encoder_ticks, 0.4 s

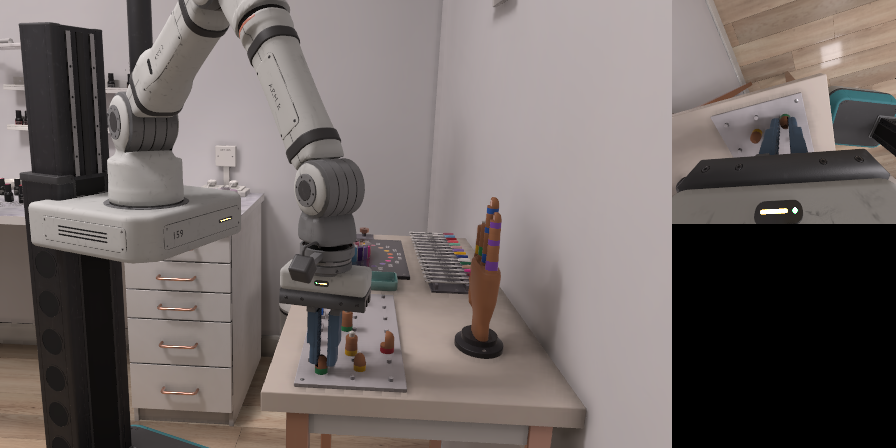R joints 26 50 94 0 37 53, 581 -251 25, -1 0 -100, -98 -20 1, 12. Torso joints 533. Base. Camera 872 -884 361, -39 89 -22, 91 41 3
2341,2617,3116,2047,2464,2652,12,533,0,0,2048

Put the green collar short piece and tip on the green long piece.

2340,2624,3114,2047,2459,2652,0,533,0,0,2048
